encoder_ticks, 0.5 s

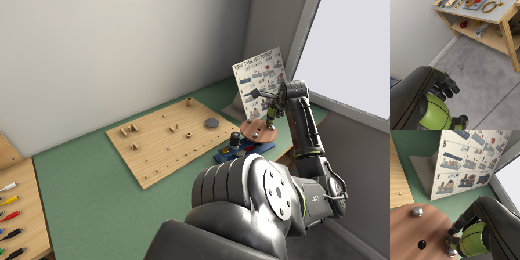R joints -44 32 95 95 38 -84 14, -25 -754 122, -1 -1 -100, 13 -99 0, 0, tips 15 37 125, 17 52 126, 6 44 74, -10 40 66, -21 39 60. L joints -47 59 93 131 68 -109 41, 221 532 284, 1 1 -100, -71 -71 -1, 41, tips 15 -19 124, 21 -75 125, 4 -75 125, -13 -75 121, -28 -76 109. Torso joints 463. Base. Head -70 40. Camera 47 -80 592, 26 -72 -64, -94 -34 0
1551,2414,3128,3123,2481,1098,2207,0,15,37,125,17,52,126,6,44,74,-10,40,66,-21,39,60,1509,2717,3105,3543,2821,806,2514,41,15,-19,124,21,-75,125,4,-75,125,-13,-75,121,-28,-76,109,463,0,0,2048,1253,2503

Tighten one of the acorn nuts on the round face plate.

1545,2418,3136,3122,2493,1094,2196,21,15,21,123,15,70,125,6,44,74,-10,40,66,-21,39,60,1509,2717,3105,3543,2821,806,2514,40,15,-19,124,21,-75,125,4,-75,125,-12,-75,121,-28,-77,109,463,0,0,2048,1253,2503
